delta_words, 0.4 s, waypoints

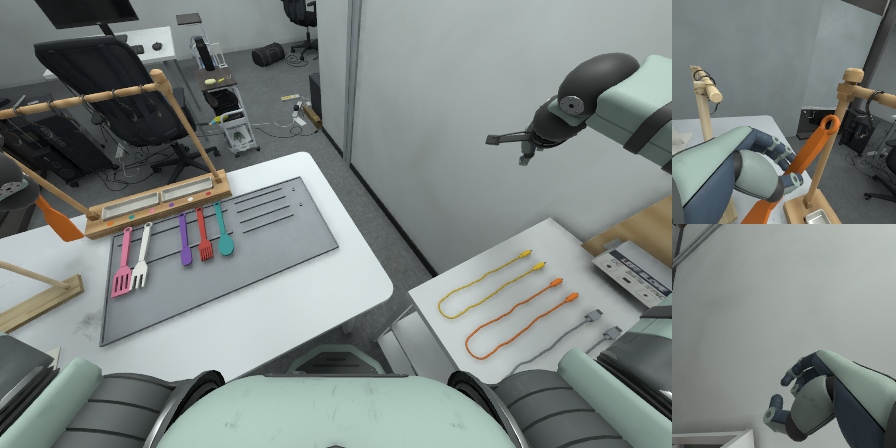R 447 346 436, 32 95 2, 46 -17 87, 7, tips 15 25 90, 15 53 92, 6 36 62, -8 34 56. L -685 350 348, -35 56 75, 90 0 43, 10, tips 13 -27 104, 20 -50 105, 6 -50 105, -8 -36 47. Base. Head 0 55. Camera 618, 0 82 57, 100 0 0

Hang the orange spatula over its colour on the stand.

R down 1 away 1 tipaway 0 open 1t500500500i500501500m500501499r500500500 L left 21 down 6 away 24 tipaway 3 tipleft 1 close 10t503483494i498509497m499506497r500500500 B500500500
